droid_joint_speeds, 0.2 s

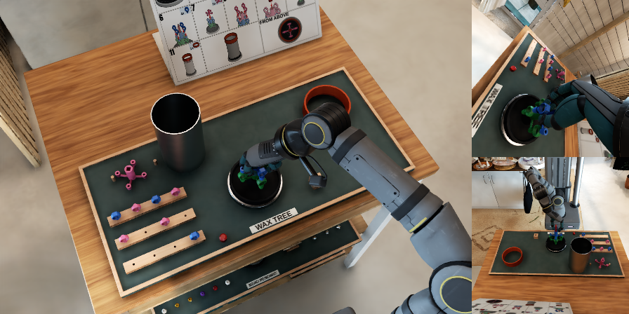R joints -93 -42 -74 96 -20 66 -53, 472 -8 127, 12 -12 -99, 42 91 -6, 17, tips 13 25 105, 20 55 105, 5 54 105. Torso joints 424. Base. Camera 103 209 968, 43 -19 -88, -41 -91 -1

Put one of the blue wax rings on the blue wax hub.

[-0.01, 0.00, -0.01, -0.01, 0.01, 0.02, 0.00, 0.75, 0.001, -0.006, 0.000, 0.002, 0.005, 0.000, 0.000, 0.016, -0.001, 0.000, 0.000, 0.000, 0.00]
